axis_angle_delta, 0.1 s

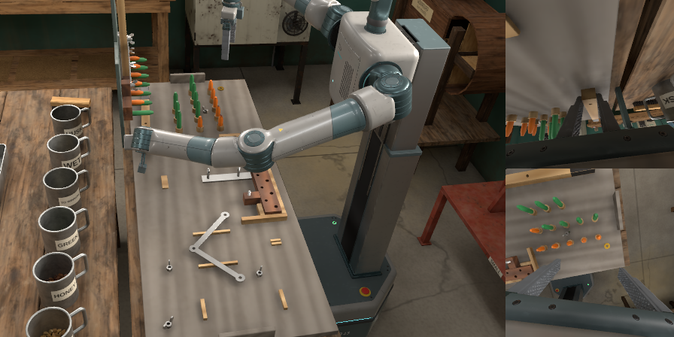R 451 -328 245, 0 0 -100, -34 -94 0, 128. L 775 -41 44, -4 -76 -65, 100 -5 0, 30. Base. Camera 823 1460 1204, -21 -74 -64, -97 21 8

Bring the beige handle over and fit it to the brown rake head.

right position: 0.0 0.0 0.0
left position: 0.0 4.1 0.1; rotation: -0.92 0.39 0.01 0.4; gripper: 0.0
base: 0.0 0.0 0.0
